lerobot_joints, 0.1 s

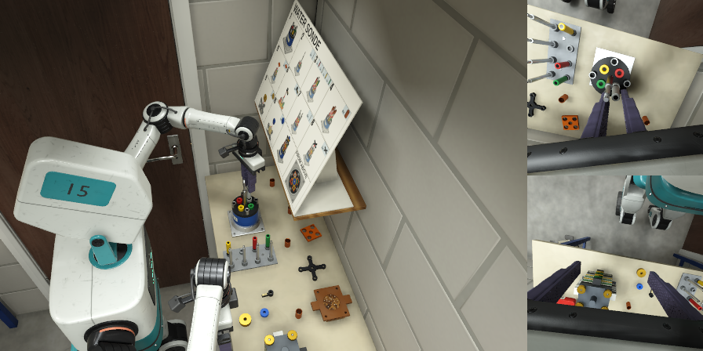R joints 139 52 -100 124 -49 97 -108, 295 -194 262, 0 0 -100, 0 100 0, 128. L joints 122 53 -113 90 -72 93 -126, 485 327 179, 0 0 -100, -35 94 0, 23. Torso joints 341. Base. Camera 280 -642 1254, 18 67 -72, 97 -25 1
{"right_j1.pos": 139.0, "right_j2.pos": 51.6, "right_j3.pos": -100.4, "right_j4.pos": 123.8, "right_j5.pos": -49.2, "right_j6.pos": 97.1, "right_j7.pos": -108.0, "right_grip.pos": 100, "left_j1.pos": 121.6, "left_j2.pos": 52.8, "left_j3.pos": -112.8, "left_j4.pos": 90.0, "left_j5.pos": -71.6, "left_j6.pos": 93.3, "left_j7.pos": -125.7, "left_grip.pos": 18, "t1.pos": 341.2, "forward.pos": 0.0, "left.pos": 0.0, "turn_left.pos": 0.0}

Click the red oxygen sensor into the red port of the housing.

{"right_j1.pos": 139.0, "right_j2.pos": 51.6, "right_j3.pos": -100.4, "right_j4.pos": 123.7, "right_j5.pos": -49.2, "right_j6.pos": 97.2, "right_j7.pos": -108.1, "right_grip.pos": 100, "left_j1.pos": 123.9, "left_j2.pos": 49.3, "left_j3.pos": -112.1, "left_j4.pos": 85.7, "left_j5.pos": -69.1, "left_j6.pos": 96.2, "left_j7.pos": -132.9, "left_grip.pos": 18, "t1.pos": 340.7, "forward.pos": 0.0, "left.pos": 0.0, "turn_left.pos": 0.0}
